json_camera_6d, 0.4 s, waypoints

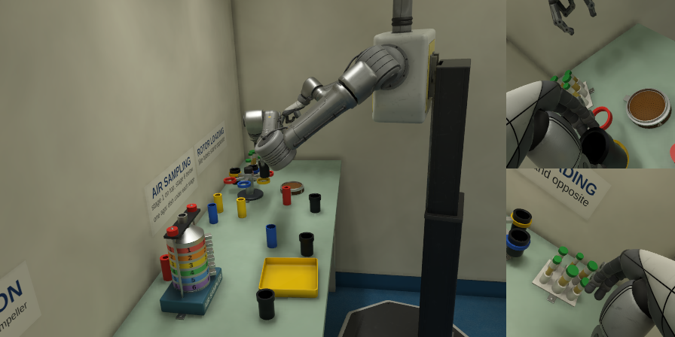R 188 -186 2086, 8 94 33, -95 -2 31, 64, tips 12 11 134, 26 91 136, 7 91 136, -11 43 71. L 46 -31 1814, 7 94 33, -12 34 -93, 43, tips 14 -20 134, 26 -79 136, 7 -79 136, -11 -47 60. Base. Camera 1589, -8 -94 -33
{"right": {"position": [0.188, -0.186, 2.086], "rotation": [-0.297, 0.339, -0.893, -0.951, -0.024, 0.308], "gripper": 0.064, "thumb": [0.012, 0.011, 0.134], "index": [0.026, 0.091, 0.136], "middle": [0.007, 0.091, 0.136], "ring": [-0.011, 0.043, 0.071]}, "left": {"position": [0.046, -0.031, 1.814], "rotation": [0.990, -0.026, -0.138, -0.122, 0.336, -0.934], "gripper": 0.043, "thumb": [0.014, -0.020, 0.134], "index": [0.026, -0.079, 0.136], "middle": [0.007, -0.079, 0.136], "ring": [-0.011, -0.047, 0.060]}, "base": [0.000, 0.000, 0.000]}

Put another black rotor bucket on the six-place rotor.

{"right": {"position": [0.188, -0.186, 2.085], "rotation": [-0.297, 0.338, -0.893, -0.951, -0.024, 0.307], "gripper": 0.064, "thumb": [0.012, 0.011, 0.134], "index": [0.026, 0.090, 0.136], "middle": [0.007, 0.091, 0.136], "ring": [-0.011, 0.043, 0.071]}, "left": {"position": [0.040, -0.025, 1.836], "rotation": [0.982, -0.009, -0.188, -0.174, 0.343, -0.923], "gripper": 0.028, "thumb": [0.015, -0.039, 0.131], "index": [0.024, -0.069, 0.134], "middle": [0.007, -0.070, 0.133], "ring": [-0.011, -0.047, 0.060]}, "base": [0.000, 0.000, 0.000]}
